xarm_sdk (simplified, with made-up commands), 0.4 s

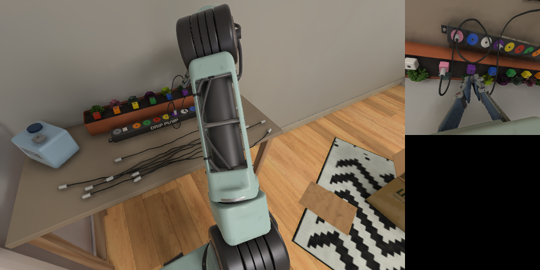R 706 -160 924, 47 24 -85, -48 88 -1, 11. Base. Camera -7 100 1348, 63 -30 -71, -43 -90 0
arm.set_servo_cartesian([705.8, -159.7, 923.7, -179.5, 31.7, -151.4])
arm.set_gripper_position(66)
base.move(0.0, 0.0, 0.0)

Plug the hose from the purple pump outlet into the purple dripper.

arm.set_servo_cartesian([703.7, -160.1, 913.3, -178.6, 32.3, -150.9])
arm.set_gripper_position(1)
base.move(0.1, 0.0, 0.0)
